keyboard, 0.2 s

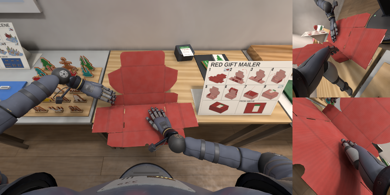R 59 687 270, -9 97 24, -35 -26 90, 30, tips 55 104 74, 27 143 98, 5 154 101, -17 144 98, -40 123 85. L -247 577 394, 12 94 32, -94 1 35, 96, tips 15 29 114, 21 -121 115, 4 -121 116, -12 -120 113, -29 -116 93. Base. Head 0 56. Camera 1449, 0 82 57, 100 0 0

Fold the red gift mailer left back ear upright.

R> x15 L> d24 f16 w4 i4 e6 j1 thumb 0 -3 2 middle 0 0 -1
